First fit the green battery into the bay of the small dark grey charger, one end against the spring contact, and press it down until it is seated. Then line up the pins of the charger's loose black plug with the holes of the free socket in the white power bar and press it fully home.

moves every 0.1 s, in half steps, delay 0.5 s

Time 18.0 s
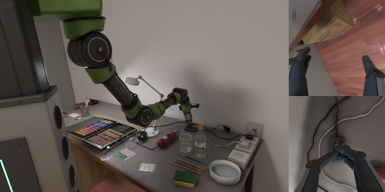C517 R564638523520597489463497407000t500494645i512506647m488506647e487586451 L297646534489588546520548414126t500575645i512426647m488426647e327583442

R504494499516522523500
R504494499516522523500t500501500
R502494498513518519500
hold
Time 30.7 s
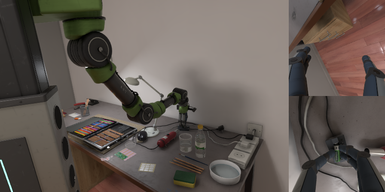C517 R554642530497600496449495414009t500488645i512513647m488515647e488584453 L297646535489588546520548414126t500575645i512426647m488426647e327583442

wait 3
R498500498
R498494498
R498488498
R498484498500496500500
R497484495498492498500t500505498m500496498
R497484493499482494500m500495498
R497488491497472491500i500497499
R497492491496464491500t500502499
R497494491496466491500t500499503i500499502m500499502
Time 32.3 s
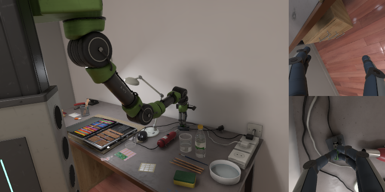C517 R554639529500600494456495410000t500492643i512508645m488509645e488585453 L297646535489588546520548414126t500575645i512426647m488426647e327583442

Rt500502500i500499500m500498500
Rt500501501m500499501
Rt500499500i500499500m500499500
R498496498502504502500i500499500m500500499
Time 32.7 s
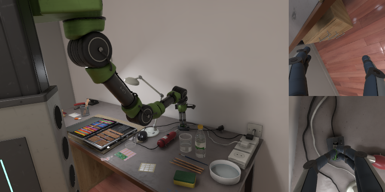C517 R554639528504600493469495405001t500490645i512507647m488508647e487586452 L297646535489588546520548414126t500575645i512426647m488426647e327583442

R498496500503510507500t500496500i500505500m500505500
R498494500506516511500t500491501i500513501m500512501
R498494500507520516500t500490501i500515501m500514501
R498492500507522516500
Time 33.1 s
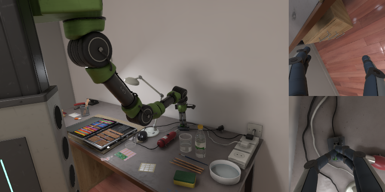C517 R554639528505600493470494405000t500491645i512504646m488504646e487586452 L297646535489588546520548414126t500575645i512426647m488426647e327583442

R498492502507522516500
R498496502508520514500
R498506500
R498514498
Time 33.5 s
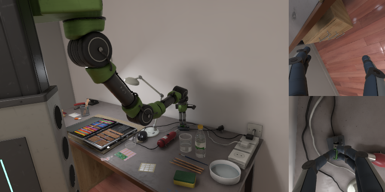C517 R554639528500600494465495407008t500485645i512510646m488511646e488585452 L297646535489588546520548414126t500575645i512426647m488426647e327583442

R498520498
R500520498
R500512498500500500500
hold
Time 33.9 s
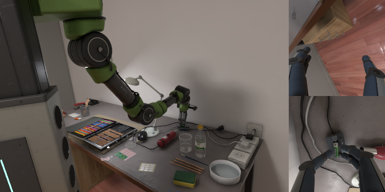C517 R553638529491600499454495411020t500481645i512518647m488518647e489584452 L297646535489588546520548414126t500575645i512426647m488426647e327583442

hold
hold
R498502498496502499500t500504500i500494500m500495500
R498502498492504499500
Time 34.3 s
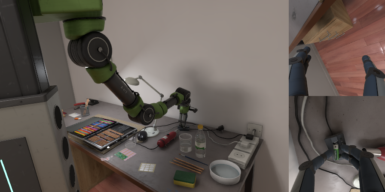C517 R553641529490600500453495412021t500480645i512519647m488518647e489584452 L297646535489588546520548414126t500575645i512426647m488426647e327583442

Rt500504500i500494499m500495500
R498500498t500504501i500494500m500495500
Rt500504501i500494500m500495500
Rt500504500i500498500m500495500
R498502498t500502499i500498499m500498499
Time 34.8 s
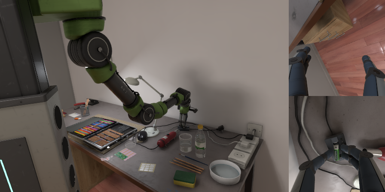C517 R553641529490600499453495412016t500483645i512516647m488516647e490584452 L297646535489588546520548414126t500575645i512426647m488426647e327583442

Rt500505498i500495498m500496498
Rt500505498i500495498
Rt500506498i500494498m500495498
R498500498
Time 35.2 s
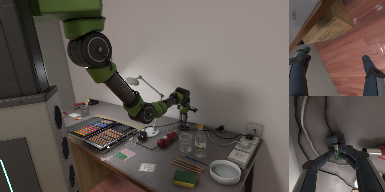C517 R553641529491600497452493413008t500486646i512511648m488512647e490584453 L297646535489588546520548414126t500575645i512426647m488426647e327583442

R500496498501500504500
R500492498503498507500
R501490496505494507500
R499488496503486507500
R499490494503478505500
R497492493502472502500
R497496491500468500500
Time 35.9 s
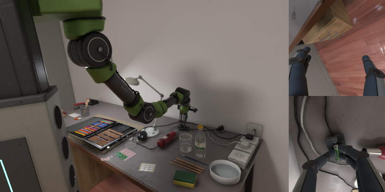C517 R553641529490599497452492413007t500487645i512511647m488511647e490583453 L297646535489588546520548414126t500575645i512426647m488426647e327583442

R499496494500472500500
hold
hold
R498496498
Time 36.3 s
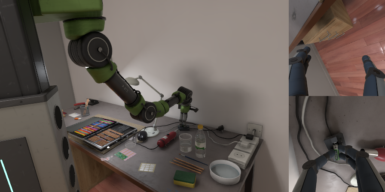C517 R553640529487599498459492409006t500487645i512510647m488511647e492583453 L297646535489588546520548414126t500575645i512426647m488426647e327583442

Rm500497499
Ri500497499
Ri500498500m500499500
R498494498t500501500i500499500m500501500
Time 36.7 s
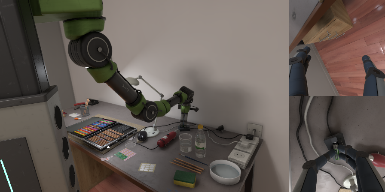C517 R553640528487599496472492404004t500488645i512510647m488510646e493582453 L297646535489588546520548414126t500575645i512426647m488426647e327583442

R498490498t500499500i500501500
R500490500496500497500t500497500i500503500m500503500
R500490502494500497500t500494500i500507500m500505500
R501492506491500496500t500487501i500515501m500513501
R501492506491502496500m500512501
R501494506489502496500t500492501m500509501
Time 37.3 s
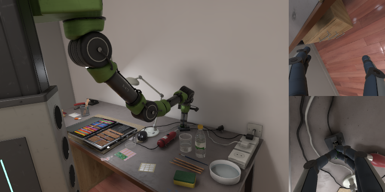C517 R553640528487599496473492404000t500492644i512506646m488507645e493582454 L297646535489588546520548414126t500575645i512426647m488426647e327583442

R501496504491502496500t500496501i500504500m500505501
R499502504492500497500
R500512500
R498520500
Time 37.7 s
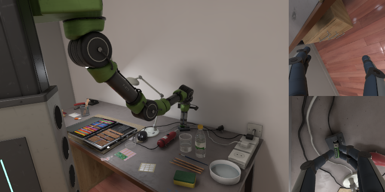C517 R554639528488599492472489404016t500482645i512516646m488515646e494581455 L297646535489588546520548414126t500575645i512426647m488426647e327583442

R500522498
hold
R498506498
hold
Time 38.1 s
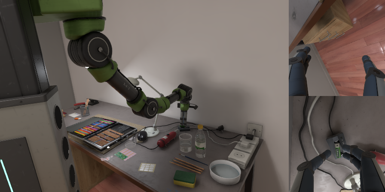C517 R554639529490599487472485405028t500477646i512522647m488522647e494579457 L297646535489588546520548414126t500575645i512426647m488426647e327583442

hold
hold
Rt500506500i500495500m500495500
hold
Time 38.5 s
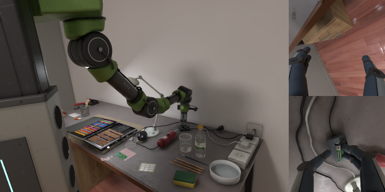C517 R554642529490599486472484405028t500477646i512522647m488522647e494579458 L297646535489588546520548414126t500575645i512426647m488426647e327583442

Rt500500499i500495500m500494500
R498500498t500502499i500499499m500498499
Rt500508497i500496498m500495498
Ri500497499
Rt500507498
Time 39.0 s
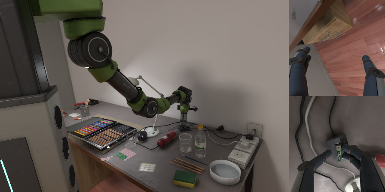C517 R554642529491599487472484405024t500479646i512520647m488521647e494579458 L297646535489588546520548414126t500575645i512426647m488426647e327583442

Ri500496499
Rt500506499i500495499m500495499
Rm500494498
Rt500506498i500494498
Rt500507498i500493498m500493498
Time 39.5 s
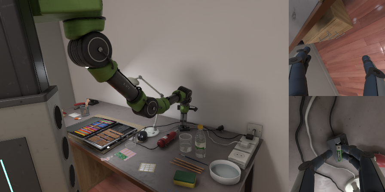C517 R554642529491599487472484405020t500482645i512519646m488519647e494579458 L297646535489588546520548414126t500575645i512426647m488426647e327583442

Rt500508497m500492497
Rt500509497i500492497m500491497
hold
Rt500510496i500491497m500490497
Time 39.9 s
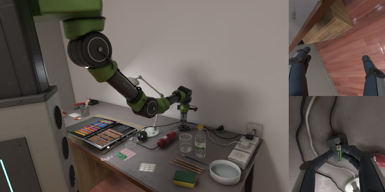C517 R554642530491599487472485405017t500484644i512518647m488519647e494579458 L297646535489588546520548414126t500575645i512426647m488426647e327583442

Rt500510497i500494501m500493501
Rm500494501
hold
Ri500493499m500493499
hold
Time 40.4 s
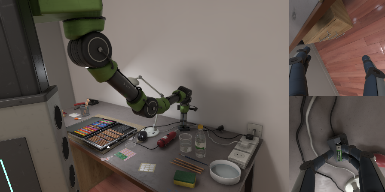C517 R554642530491599487472485405017t500484644i512518646m488518647e494579458 L297646535489588546520548414126t500575645i512426647m488426647e327583442

Rm500493498
hold
hold
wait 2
R500504498493500503500
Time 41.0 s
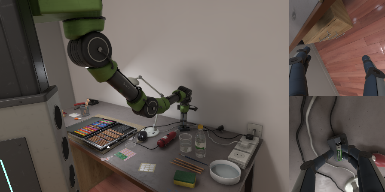C517 R554642529491599487472484405016t500484645i512518648m488518649e494578458 L297646535489588546520548414126t500575645i512426647m488426647e327583442

R500504500485500505500
R500502500481500507500
R500502500477500506500
R498502500479500506500
R498502498481498507500
R498500498485500505500
R498500498491500503500i500494499m500495499
Rm500496500
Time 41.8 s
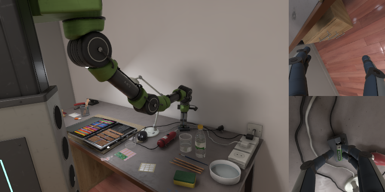C517 R554642530489598481472479406017t500485645i512519649m488519649e497575461 L297646534489588547520548414126t500575645i512426647m488426647e327583442

Ri500495500m500495500
Rt500503499
hold
R498494498i500494500m500495500
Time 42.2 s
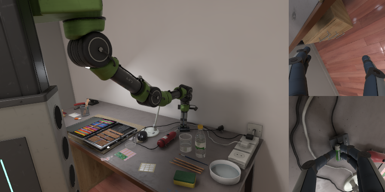C517 R554642530486594470474467409008t500490643i512515648m488515648e500568467 L297646535489588546520548414126t500575645i512426647m488426647e327583442

R498490498
R499486496
R499484496502498500500
R499484494504494503500
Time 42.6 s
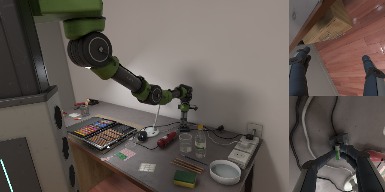C517 R554642530485594469474466410007t500490643i512515649m488515649e501567468 L297646535489588546520548414126t500575645i512426647m488426647e327583442

R498486489507490507500
R498490487510484512500
R497494483514480515500
R497496481516478515500
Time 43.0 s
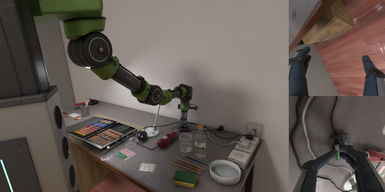C517 R554641530485594469474466410007t500490643i512514651m488514650e501567468 L297646535489588546520548414126t500575645i512426647m488426647e327583442

R498496479518478515500
R497496483514482513500
hold
hold
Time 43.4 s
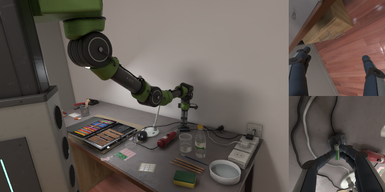C517 R554639529484594471479468408007t500490643i512514651m488514650e501568466 L297646535489588546520548414126t500575645i512426647m488426647e327583442

hold
hold
Rt500493504i500503497m500503497
R498496498502498500500t500484504i500510497m500509497
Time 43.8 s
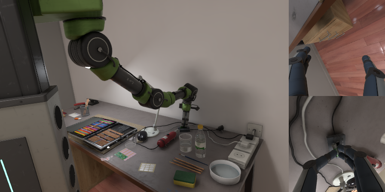C517 R554639526479595477493475403000t500493642i512510649m488510649e502570462 L297646535489588546520548414126t500575645i512426647m488426647e327583442

R496496497507494493500m500509498
R495496495515488486500t500493501
R493496495518484479500i500503500
R493496495521482475500
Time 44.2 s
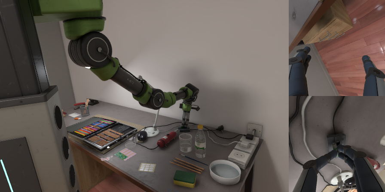C517 R554639526478595478495476403000t500493642i512509649m488510649e503570462 L297646535489588546520548414126t500575645i512426647m488426647e327583442

R493496495523480476500
R493496495522482478500
R495496495515486482500
hold
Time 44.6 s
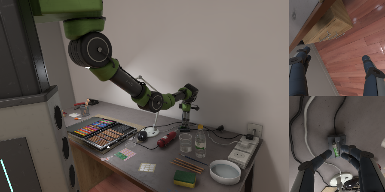C517 R554639526483597482498481402022t500479646i512519646m488518646e501573460 L297646535489588546520548414126t500575645i512426647m488426647e327583442

hold
hold
hold
R498504498502498500500
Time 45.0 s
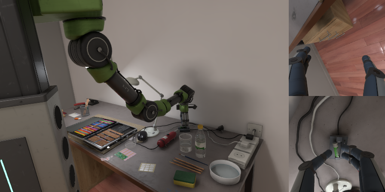C517 R553639525497600492507493400022t500479646i512519646m488519646e494582453 L297646535489588546520548414126t500575645i512426647m488426647e327583442

R498510498506496501500
R497514495506494501500
R497514495506494501500
R499510496
R498506498504498501500
